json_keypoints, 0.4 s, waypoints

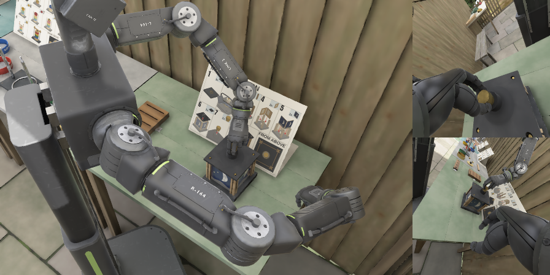R 504 -362 1054, 0 0 -100, -3 100 0, 18, tips 12 17 105, 13 61 105, 5 36 62, -8 33 55, -18 33 50. L 450 -31 993, 0 -1 -100, 59 80 -1, 24, tips 12 -20 105, 20 -56 106, 5 -56 105, -8 -34 48, -18 -33 44. Base. Camera 18 -743 2020, 27 59 -76, 91 -41 1
{"right": {"points": [504.2, -362.3, 1174.1, 504.9, -381.0, 1054.0, 503.7, -342.6, 1054.2], "thumb": [12.5, 17.4, 104.6], "index": [12.8, 60.9, 105.2], "middle": [5.5, 36.2, 62.4], "ring": [-8.4, 33.3, 54.9], "little": [-18.1, 33.0, 50.2]}, "left": {"points": [449.5, -29.2, 1112.6, 462.9, -13.2, 992.4, 436.9, -48.4, 992.8], "thumb": [12.1, -19.9, 104.6], "index": [19.8, -56.1, 105.6], "middle": [4.9, -56.4, 104.8], "ring": [-7.9, -33.8, 48.3], "little": [-17.8, -33.4, 44.0]}, "base": [0.0, 0.0, 0.000]}

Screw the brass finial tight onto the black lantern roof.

{"right": {"points": [503.5, -362.9, 1174.0, 504.2, -381.6, 1053.9, 503.1, -343.3, 1054.1], "thumb": [12.6, 17.3, 104.6], "index": [12.7, 61.0, 105.3], "middle": [5.4, 36.2, 62.0], "little": [-17.9, 33.0, 50.3]}, "left": {"points": [451.8, -28.1, 1112.1, 471.7, -20.6, 992.1, 431.2, -33.4, 992.1], "thumb": [12.1, -19.0, 104.6], "index": [19.1, -56.4, 105.8], "middle": [4.9, -57.5, 104.9], "ring": [-7.9, -34.0, 47.7], "little": [-17.6, -33.6, 43.9]}}
